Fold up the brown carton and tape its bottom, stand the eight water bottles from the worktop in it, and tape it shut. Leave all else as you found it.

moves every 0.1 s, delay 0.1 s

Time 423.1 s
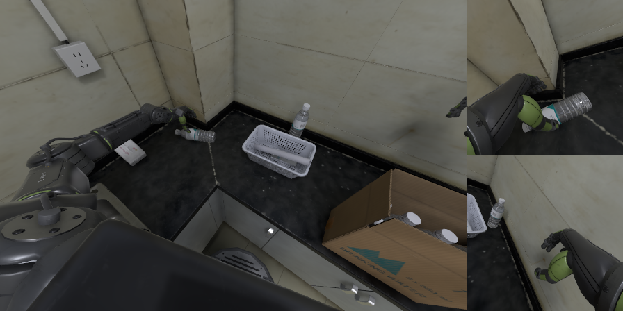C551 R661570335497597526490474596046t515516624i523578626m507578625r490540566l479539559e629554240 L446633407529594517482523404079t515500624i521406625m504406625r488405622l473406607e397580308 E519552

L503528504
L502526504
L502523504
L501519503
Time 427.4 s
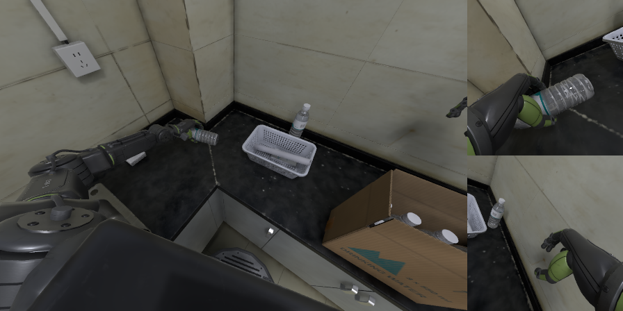C551 R661570334497597525490474596046t515516624i523578626m507578625r490540566l479539559e629554239 L456642395533590528464540416055t516488625i521419626m504419625r488419622l473420609e393584299 E519552

L520493472512512500500
L519493473511512500500
L519494472511512500500t499475496l501501500
L519494472511511500500
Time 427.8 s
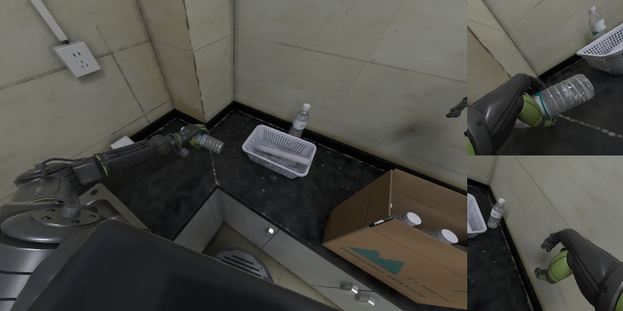C551 R661570334497597525490474596046t515516624i523578626m507578625r490540566l479539559e629554240 L464640384539584538450553431055t515489624i521420626m504420625r487419621l472420609e389584295 E519552

L519493473512511500500
L520493473512512500500
L520494474512512500500
L520494475512511500500
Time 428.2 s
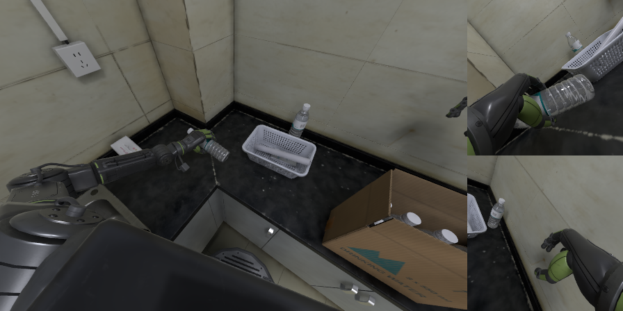C551 R661570334497597526490474596046t515516624i523578626m507578625r490540566l479539559e629554240 L473638373545577545440564452055t515489624i521420626m504420625r488419621l473419609e388585293 E519552

L520494476511511500500
L520493477511512500500
L520493476511512500500
L520493476512512500500
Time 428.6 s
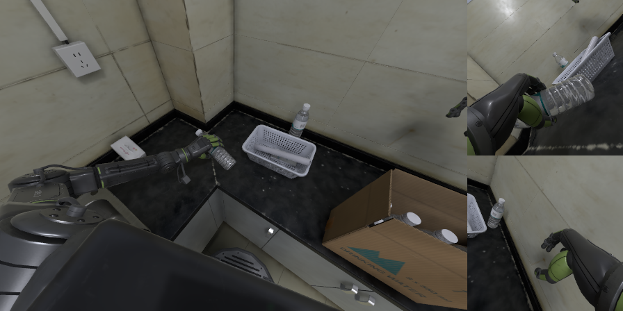C551 R661570335497597526490474596046t515516624i523578626m507578625r490540566l479539559e629554240 L482636364553569549433570474055t515489624i521420626m504420625r488419621l473419609e389585293 E519552

L520494476512512500500m500505499l499501500
L519494477511511500500
L520494477511511500500
L520494477512512500500
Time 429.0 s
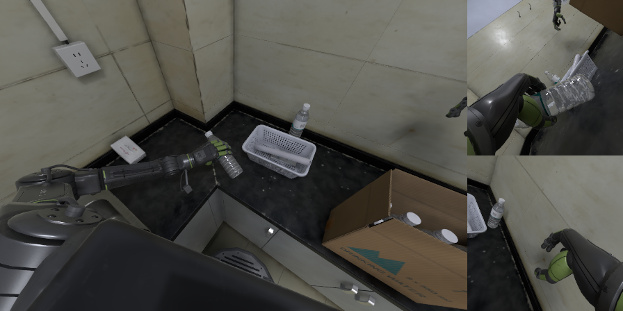C551 R661570335497597526490474596046t515516624i523578626m507578625r490540566l479539559e629554240 L491634354562561550431572498055t515489624i521420626m504420625r488419621l472419609e390587294 E519552

L521494478512512500500
L520494479512511500500
L521494479512512500500
L521495480511512500500
